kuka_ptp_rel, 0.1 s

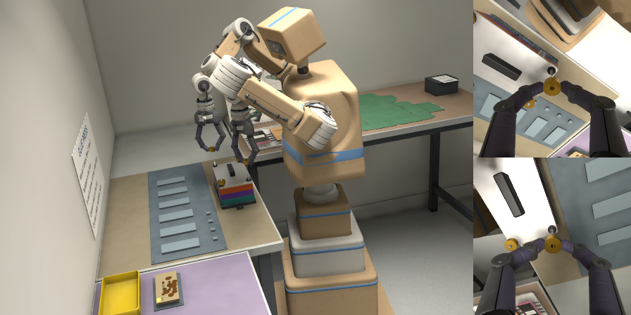R joints 144 -7 -126 92 -43 48 -155, 372 -45 157, 0 0 -100, 98 -20 0, 19, tips 0 -17 146, 0 19 146. L joints 134 13 -92 127 -69 35 169, 251 103 157, 0 0 -100, -74 67 0, 19, tips 0 18 145, 0 -18 146. Torso joints 395. Base. Camera 198 1623 810, 5 -92 -39, -99 0 -12

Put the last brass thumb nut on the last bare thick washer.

R: PTP_REL {A1 -1.22, A2 -0.15, A3 -0.22, A4 0.58, A5 0.32, A6 -1.64, A7 0.44}
R: GRIP(4.1)
L: PTP_REL {A1 -1.40, A2 -0.41, A3 -0.75, A4 0.73, A5 0.28, A6 -2.02, A7 0.58}
L: GRIP(4.5)
